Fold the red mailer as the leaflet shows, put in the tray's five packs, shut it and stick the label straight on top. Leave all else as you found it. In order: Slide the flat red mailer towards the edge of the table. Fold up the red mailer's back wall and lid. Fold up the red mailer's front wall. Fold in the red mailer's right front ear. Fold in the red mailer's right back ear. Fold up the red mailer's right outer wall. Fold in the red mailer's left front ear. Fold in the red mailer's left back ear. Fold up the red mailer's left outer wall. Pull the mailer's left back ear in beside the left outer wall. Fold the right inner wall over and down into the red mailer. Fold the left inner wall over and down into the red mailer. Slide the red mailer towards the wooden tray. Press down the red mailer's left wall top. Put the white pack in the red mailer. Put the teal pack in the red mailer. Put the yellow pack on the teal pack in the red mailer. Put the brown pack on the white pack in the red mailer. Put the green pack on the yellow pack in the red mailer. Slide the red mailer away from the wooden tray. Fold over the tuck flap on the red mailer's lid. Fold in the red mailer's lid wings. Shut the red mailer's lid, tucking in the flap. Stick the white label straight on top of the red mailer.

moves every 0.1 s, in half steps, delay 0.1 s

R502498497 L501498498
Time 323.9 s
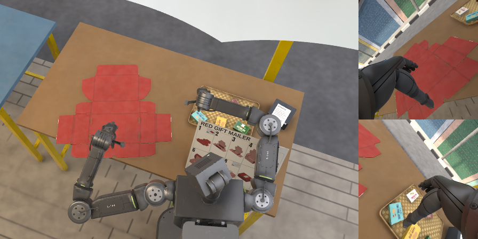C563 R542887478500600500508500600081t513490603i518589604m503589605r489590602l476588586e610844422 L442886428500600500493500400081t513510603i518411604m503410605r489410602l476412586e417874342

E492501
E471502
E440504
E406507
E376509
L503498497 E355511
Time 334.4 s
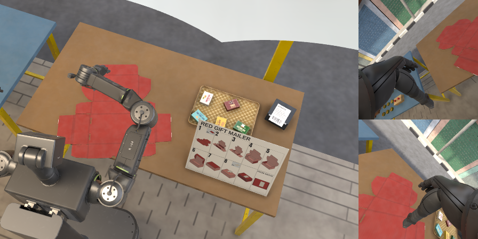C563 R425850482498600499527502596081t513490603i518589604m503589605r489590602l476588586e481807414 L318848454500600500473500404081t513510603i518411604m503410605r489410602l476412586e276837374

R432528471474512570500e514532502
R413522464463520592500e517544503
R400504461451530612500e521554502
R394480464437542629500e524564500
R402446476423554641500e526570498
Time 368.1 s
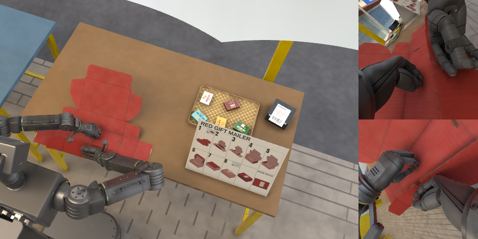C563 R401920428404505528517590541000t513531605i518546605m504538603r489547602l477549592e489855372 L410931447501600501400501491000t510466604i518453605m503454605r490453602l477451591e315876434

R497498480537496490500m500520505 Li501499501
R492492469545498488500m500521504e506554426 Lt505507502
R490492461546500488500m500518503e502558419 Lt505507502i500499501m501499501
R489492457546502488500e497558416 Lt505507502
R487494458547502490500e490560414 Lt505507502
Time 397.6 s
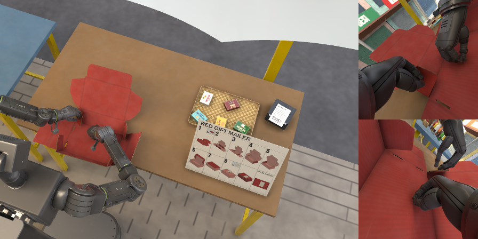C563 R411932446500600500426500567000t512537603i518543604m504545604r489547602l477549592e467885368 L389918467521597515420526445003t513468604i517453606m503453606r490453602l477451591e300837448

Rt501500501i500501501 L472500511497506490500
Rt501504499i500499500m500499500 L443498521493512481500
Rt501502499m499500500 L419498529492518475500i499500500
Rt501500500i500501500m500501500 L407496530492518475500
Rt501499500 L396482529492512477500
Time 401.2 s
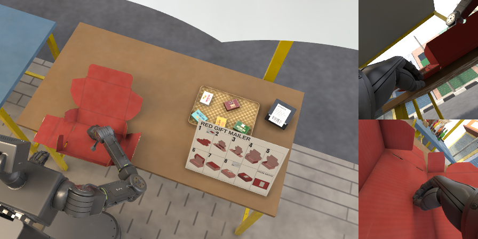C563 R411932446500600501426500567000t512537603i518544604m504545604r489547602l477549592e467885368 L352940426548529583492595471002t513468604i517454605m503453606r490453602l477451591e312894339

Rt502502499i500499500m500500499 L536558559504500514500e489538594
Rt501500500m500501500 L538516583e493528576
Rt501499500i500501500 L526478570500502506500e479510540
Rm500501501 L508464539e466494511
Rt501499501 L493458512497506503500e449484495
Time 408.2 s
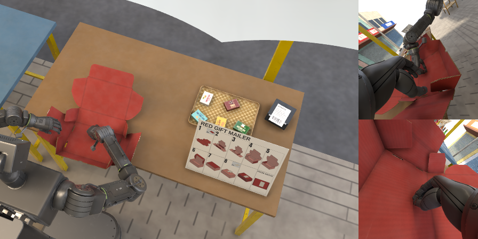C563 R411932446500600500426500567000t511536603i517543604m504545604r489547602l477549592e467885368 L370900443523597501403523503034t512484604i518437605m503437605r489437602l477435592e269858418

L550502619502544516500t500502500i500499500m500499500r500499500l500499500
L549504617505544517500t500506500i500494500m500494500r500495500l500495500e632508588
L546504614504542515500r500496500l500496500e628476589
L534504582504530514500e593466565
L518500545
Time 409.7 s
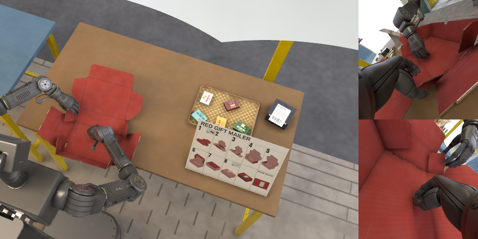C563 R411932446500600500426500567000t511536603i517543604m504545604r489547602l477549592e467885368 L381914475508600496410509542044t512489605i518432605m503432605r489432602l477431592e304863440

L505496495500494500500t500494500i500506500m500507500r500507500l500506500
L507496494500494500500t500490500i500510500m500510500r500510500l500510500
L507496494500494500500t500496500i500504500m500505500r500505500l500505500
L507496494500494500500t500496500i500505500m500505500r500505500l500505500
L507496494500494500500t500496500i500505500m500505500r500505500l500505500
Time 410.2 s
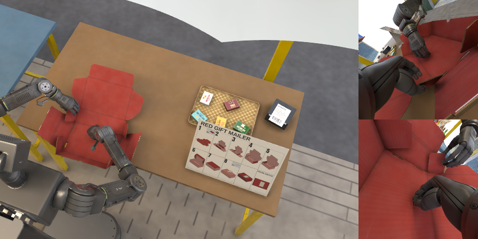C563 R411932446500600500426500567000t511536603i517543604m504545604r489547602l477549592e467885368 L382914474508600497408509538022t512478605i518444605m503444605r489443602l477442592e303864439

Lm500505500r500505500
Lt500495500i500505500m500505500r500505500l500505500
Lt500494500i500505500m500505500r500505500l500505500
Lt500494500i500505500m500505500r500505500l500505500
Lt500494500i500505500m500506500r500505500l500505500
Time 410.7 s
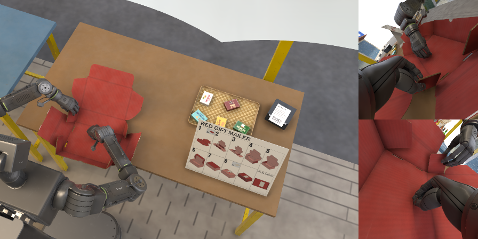C563 R411932446500600500426500567000t511536603i517543604m504545604r489547602l477549592e467885368 L383914474508600497407509535010t512473605i518450605m503451606r489451602l477449592e302864439

Lt500494500i500505500m500506500r500505500l500505500
Lt500494500i500505500r500504500l500504500
Lt501493498i500502499m500501499r500506500l500505500
Lt502487495i500504498m500502498r500502499
Lt502483492i499506496m501504497r501504498
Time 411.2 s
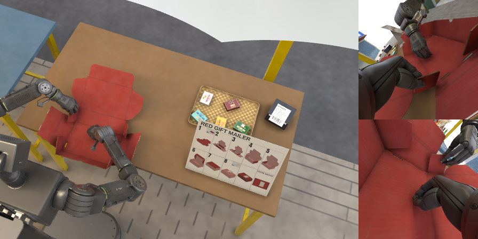C563 R411932446500600501426500567000t511536603i517543604m504545604r489547602l477549592e467885368 L383913474508600497407509536000t512469606i518456606m503456606r489456603l477456592e302864439

Lr501505498
L501500496r501504498
L503500481499494498500t502485494m500504498
L505500464498486494500r501505498
L506506451498474492500r501504498
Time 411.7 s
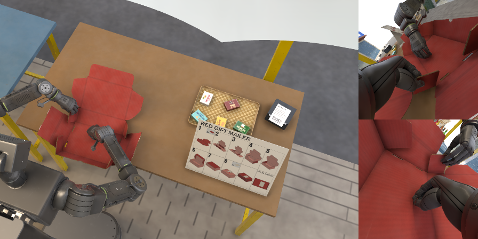C563 R411932446500600500426500567000t511536603i517543604m504545604r489547602l477549592e467885368 L383914473508600497407509535000t512467604i517456605m504456605r489456603l477459592e302864439

L507510447498466492500
L506514453496466493500
L507516463497468495500
L507516471497472495500
L508514473499474496500
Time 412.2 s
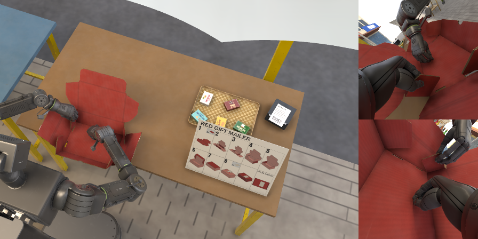C563 R411932446500600501426500567000t511536603i517543604m504545604r489547602l477549592e467885368 L384915464514599499402514515000t511467604i517456605m504456605r489456603l477459592e293866433

L508516475499474496500e482504486
L509520477497472497500e486506487
L509524479495470497500
L510528481495472495500t502491497i500503499m500502499r501503499
L515528488495474495500t502490497i500504499
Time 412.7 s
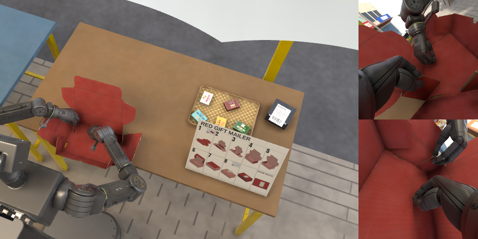C563 R411932446500600501426500567000t511536603i517543604m504545604r489547602l477549592e467885368 L387916460517598504402518496000t511467604i517456605m504456606r489455603l476458592e289867431

L519528495492478494500t502488496m500503498
L516526500493484496500t502486495i500506498m500504498
Lt502485495i500507497
Lt502484494i500508497m500505498
Lr500503499
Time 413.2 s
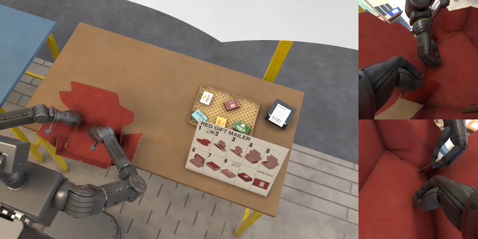C563 R411932446500600501426499567000t511536603i517544604m504545605r489547602l477549592e466885368 L390917459521597508404522482000t512467604i517455605m503456605r490456603l477461591e289870428

hold
R503508495 Lt502481492i499510496m501505497
R502474483 Lt503480491i499511495m501506497r500504498
R505434470498500501500 Lt503479491i499512495
R521402460503496505500t501498501i500501500m500501500 Lt503478490m500507497r501504498
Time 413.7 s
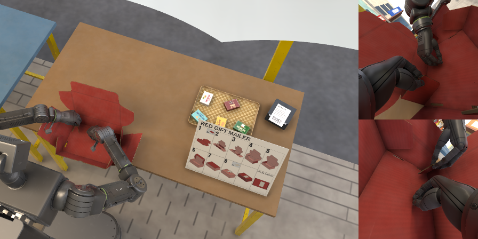C563 R411930445500600500426500567000t512534604i517546605m504546605r489547602l477549592e467885368 L390917459521597508404522482000t513466604i518455606m504456606r489457603l478461591e289871428

R538392455506492509500 L497522495490500501500t503477489i498513494m500507496l499498501
R558396452509488512500 Lt503476488
R570400453510486516500
R579404453511484518500 Lt503474487i499515493m501508496
R583408454511484518500t500498500i500502500m500501500r500502500l500501500 L497522497
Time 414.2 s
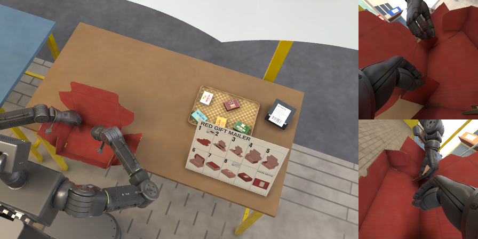C563 R421908435493600506422490562002t513532605i517546605m504547605r489547602l477549592e480878359 L390917459521598508404522482000t513466604i517455605m503457605r490457602l478461590e289871428

R596432456511488518500 Lt504472485i498516492
R611460459513492519500t500497500i500503500m500502500r500502500l500502500
R626482461514494521500m500502500l500502500 Lt503470483m501508495
R631490464514496521500t500498500i500502500m500503500r500502500l500503500 L497522497t503469483i498517492r501504498
R632490466512496522500t500498500i500502500r500502500 Lt504469482i499518491
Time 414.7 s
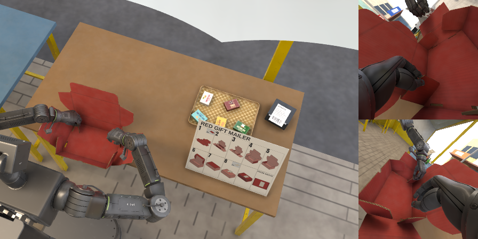C563 R443896426478596515420473553007t512529605i517549605m504549605r489549602l477551592e492865341 L391917459520598508404521482000t513466604i517455605m502457605r490458602l478462590e290871428

R630492466511496520500t500498500i500502500m500502500r500503500l500502500 Lt504468481i499519491m502509495
R622504468514500521500 Lt504467480i499520490
R613520473516504523500
R596548479519512526500 Lt505466478i499521489m500511494
R581570485522518527500
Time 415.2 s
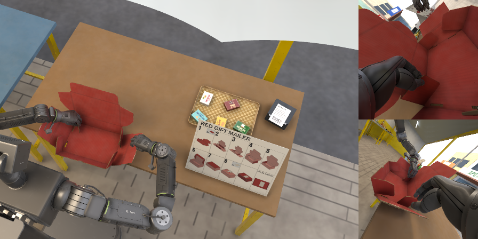C563 R469897420462589525425455549012t512527605i517551605m504551605r489553602l477553592e494860329 L391917459520598508404521482000t513465604i517455606m505457606r490458602l478462590e290871428

R565586489522522529500 Lt505464476i499522488m501511493
R549588498521522526500
R505586517513516517500
R460574537506508509500t500497500i500503500m500503500r500502500l500503500
R434532542502498501500e480530528
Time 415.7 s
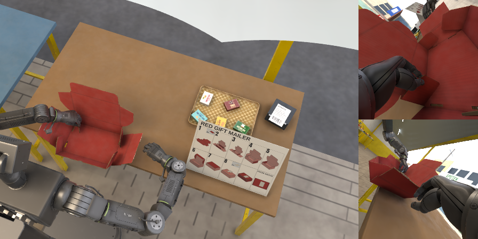C563 R478914420451576542443435550012t512527605i517552605m504552605r489553602l477554592e486873328 L391917459520598508404521482000t513465604i517455606m501457605r490458602l478462590e290871428

R432488534502490499500e499506519
R438458524502484501500t500497500i500503500m500503500r500503500l500503499
R439454520503480503500
R440458522503480505500t501496500i500504500m500504500r500504500l500504500
R438466522504480507500t501498500i500502500m500502500r500502500l500502500
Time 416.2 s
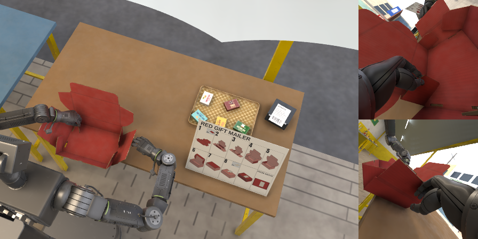C563 R464911427446574539439433543021t512522605i517556605m503556605r489557602l477558591e484877333 L391917459520598508404521482000t513465604i517455606m501457605r490458602l478462590e290871428

R440472522504480507500t500496500i500504500m500504500r500504500l500504500
R441480521504480507500t500498500i500502500m500502500r500502500l500502500
R444488523503480505500t500496500i500504500m500505500r500504500l500504500
R446494522503478505500m500505500
R450500523500474500500m500505500 L494524493496498499500
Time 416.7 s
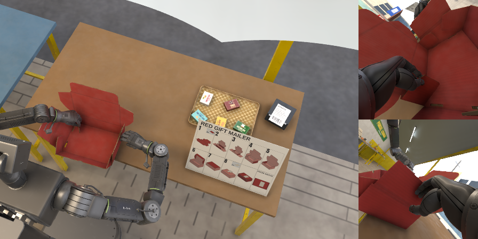C563 R452906431437571532437429532031t513518605i517561605m503561605r489562602l477563592e482879341 L391917459520598508404521482000t513465604i517455606m501457605r490458602l478462590e290871428

R456506522497470495500e498492565 L493528487499498496500
R461512518495474489500t500499500e508482554 L492530484503500495500
R465518515494484485500e510482537 L490532484503500495500
R468522510494494477500m500500501 L492532484503500495500
R470524510492498471500i500501501 L492532486501498496500
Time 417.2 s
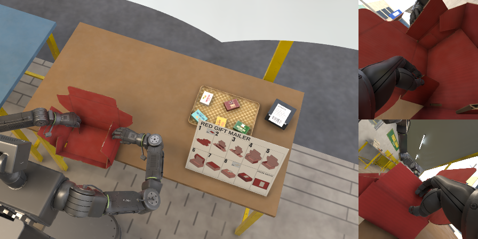C563 R443908435436575519429433522034t513516605i517562605m503564605r489563602l477565592e481878352 L390918457522596515404525484000t513465604i517455606m501457605r490458602l478462590e288872426

R475524508490500463500 L493530489497498497500
R479524507488500462500m500498500
R483522506488500462500i500499500 L497526495
R487522505490500468500m500497500
R493518504492500477500i500498500
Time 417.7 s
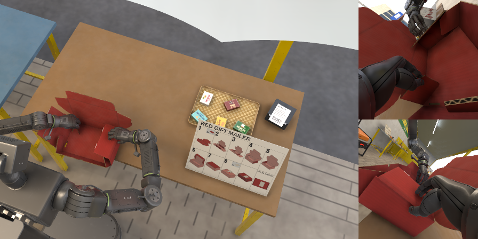C563 R439913436457589513414455526035t513516605i517563606m503564605r489563602l477565592e483875354 L390919456524595520405527485000t513465604i517455606m501457605r490457602l478461590e287874423

Rm500497500
hold
Ri501498499m500496500
hold
Rm500495500 L498524499488502501500t505466479i499520489m503510494
Ri500498500 L492524500481508505500t504471483i499518491m503508495r500504498
L488524501474514511500t503474486i499516493m503507496
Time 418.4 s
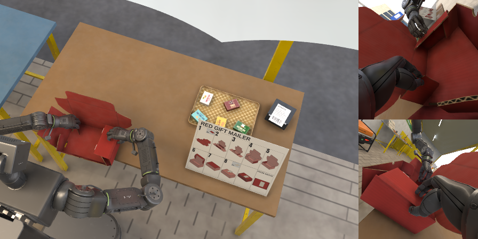C563 R439913436463592511412462527034t513516605i518562605m503564605r489563602l477565592e484874356 L389919456524595520405527486000t513465604i517455606m501457605r490457602l478461590e287874423

Rm500494501 L483524505469518514500t503476488i499514493r500503498
L481524505469520516500t502482492i499510495m500505497r500502499l499498501
L476524504474524513500t500493497i498503498m499502499r500501500l499499501
Ri499500500 L474524503480526509500t498499499i497498500m499499500r500499501
Ri500501500m501492499 L470524506486528508500t498499499i500497500m500497500r500498500l497498502
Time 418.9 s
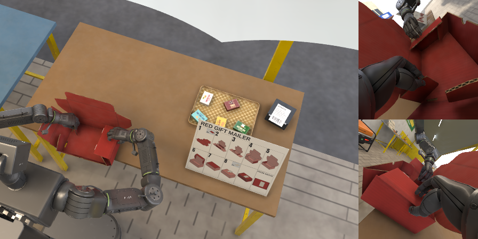C563 R439913436463592512412461527034t513516605i518561605m503565606r489563602l477565592e484874355 L387918456516598507401516497000t515468605i518456605m503458605r489458602l481462588e288867430

L472522505489526507500i499497501r500498500
L478514504491518504500t499497499i499497501m500497501r500497500l496497501
Rm501492499 L484500502t498499499i499495501m500495501r500494500l496494502
Rm500492499 L485478500t498505499i500491500m500489500r500488500l494482503
Rm500492499 L483452496t498513499i501487500m500488500r500485500l495474503
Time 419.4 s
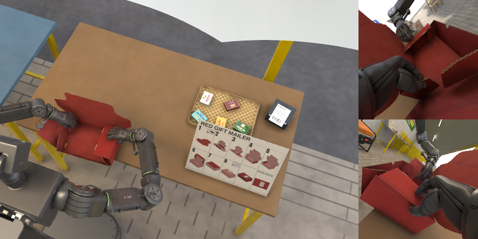C563 R439913436463592511412461526034t513516605i518562605m504564605r489563602l477565592e484874355 L383918456512599502402512513007t514472605i517452606m503453606r489454602l482460588e288864432

L480430493i501489500m500487500e472460503
R501510498499502498500t500501500m499492500 L475426484t500499500i501500500m500499500r500499500l499497500
L467446453499502502500t501500500i500499499m500498499r500497500l500499500
L463474421500502506500t501501500i500498499m500498499
L467512412t500509500i500491500m500491500r500491500l500492500
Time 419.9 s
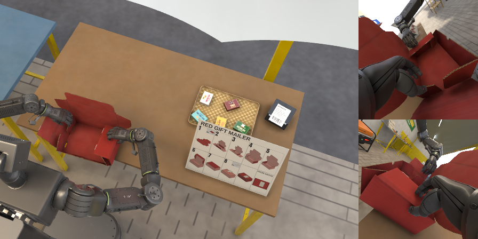C563 R439913436463592511412461526034t513516605i518562605m504563605r489563602l477565592e484874355 L378906453512599500401512512026t512480604i518442606m503442605r489442602l477439592e281857431

L475544426499502504500r500492500
L485564456r500495500
L493566481499500502500
L498548494
Rt500501499
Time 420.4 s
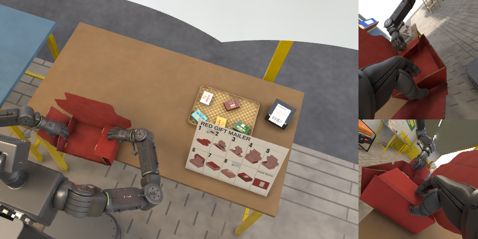C563 R439913436463592512412461527034t513516605i518562605m504563605r489563602l477565592e484874355 L372914440509600499401509513043t512489604i518433606m503433605r489432602l477431592e276858426

Rm499492499
Lt500497500i500503500m500503500r500503500l500503500
Rt500501500 Lt500491500i500509500m500508500r500508500l500509500
Lt500497500i500504500m500503500r500506500l500506500
Lt501493499i500503499m500501499r500506500l500505500
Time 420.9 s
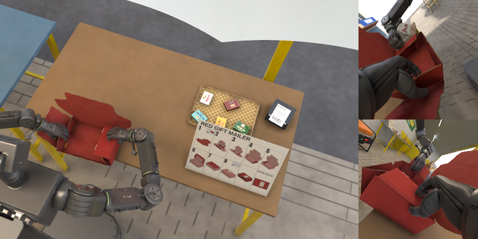C563 R439913436463592512412461526033t512516604i518562605m503562605r489563602l477565592e484874355 L372917440509600499401509513037t512486604i518437606m503436605r489436602l477435592e276859426

Lt500499500i500503500m500502500r500502500
Lt500497500i500505500m500505500r500504500l500504500
Lt500497500
Lt500496500i500503500m500504500
Lt500499500m501500500r500501500
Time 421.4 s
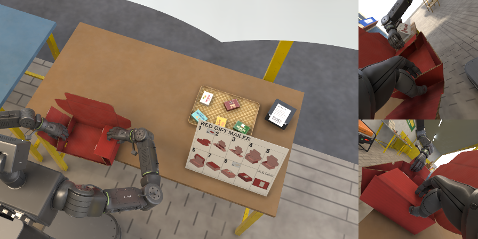C563 R439913436463592512412461526033t512516604i518562605m503562605r489563602l477565592e484874355 L372917440509600499401509513025t513480604i518443605m503442605r489443602l477441592e276859426

Lt500493499i500505499m500502500
Lt500499500i499500500
Lt500497500i500501500m500501500
Rt501501500 Lt501493498i500505499m500502499r500507500l500507500
Rt501501501 Lt500497500i500504500m500504500r500505500l500505500
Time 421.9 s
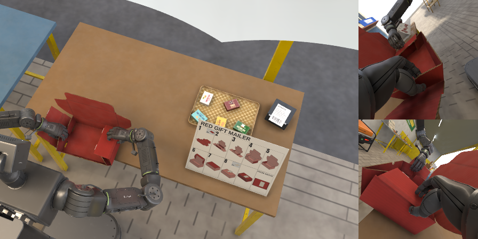C563 R439913436463592512412461526033t512516604i518562605m503562605r489563602l477565592e484874355 L372917440509600499401509513017t513475604i518446605m503444605r489444602l477442592e276859426

Li500504500r500505500l500505500
Lt499501502i500503501m500504501r500505500l500505500
Lt500499501i500504500m500504500r500505500l500505500
Lt500497500i500505500m500505500r500506500l500505500
Lt500495500i500505500m500505500r500506500l500505500
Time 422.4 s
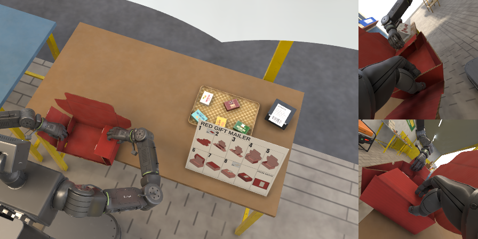C563 R439913436463592512412461526033t513516605i518562605m503562605r489563602l477565592e484874355 L372917440509600499401509513008t513472605i518453605m503450605r489453602l477451592e276859426

Lt500495500i500505500m500505500r500504500l500504500
Rt500502499m500492499 Lt500495500m500505500
Lt500495498m500501499r501502499l500504500
Lt501489495i499506497m500501498r501503499
Lt502483493i499509496m500502498r501504498
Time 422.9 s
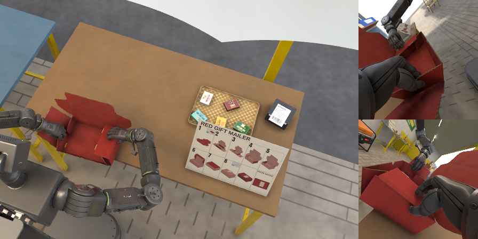C563 R439913436463592512412461526033t513516605i518562605m503563605r489563602l477565592e484874355 L372917440509600499401509513000t513469605i518457606m503456605r489457603l477457592e276859426

L502500499t502482493i499509496
Li499510496m500503499l500501500
L502500499500502500500
Rt499502500m500492500 L506500500500508500500
L511500501500516500500
L515500502500522500500
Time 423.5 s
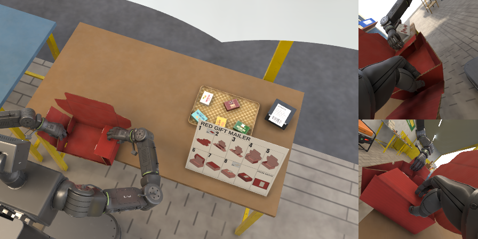C563 R439913436463592512412461527033t513516604i518562605m504562605r489563602l477565592e484874355 L373917440509600499402509515000t513468604i516457605m503457604r490457602l477460592e277859426

L516502504500524500500
L516504504500524500500
L516504504500524500500
L516506506500520500500
Rm499492498 L516506506500514500500
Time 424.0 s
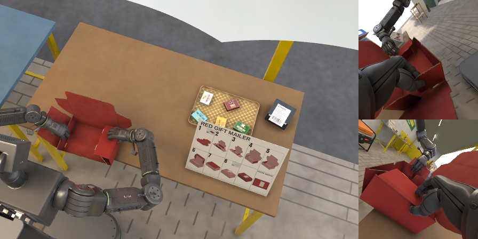C563 R439914436463592512412462527032t512517605i518562605m504562606r489563602l477565592e484874355 L376918440508600497406509533000t513468604i516457605m503456604r489457603l477460592e282861429

Rt500501499 L518510508500508500500
L517512508
L516516512
L510516514
Rt500500501m501495499 L507512511
